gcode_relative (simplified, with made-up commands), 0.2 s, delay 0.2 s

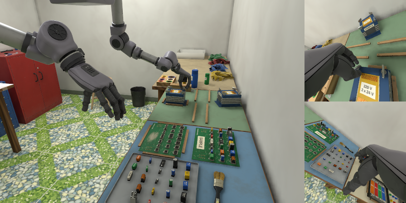R 219 -351 1069, 0 0 -100, 100 0 0, 96, tips 15 -12 123, 26 105 124, 5 106 125, -16 106 122, -40 102 103. L 362 442 875, 0 0 -100, -80 -60 0, 20, tips 16 -29 125, 22 -65 126, 5 -64 125, -11 -40 66, -27 -37 59. Base. Camera 497 -810 1316, -25 88 -40, 96 27 -2

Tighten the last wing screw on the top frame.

T2 G91 G1 X0.0 Y0.0 Z0.0 A0.0 B0.0 C0.0 S9.4
T2 M100 (thumb) 0.0 -5.1 -0.1
T2 M100 (index) -1.2 4.7 -0.1
T2 M100 (middle) 0.0 4.0 0.0
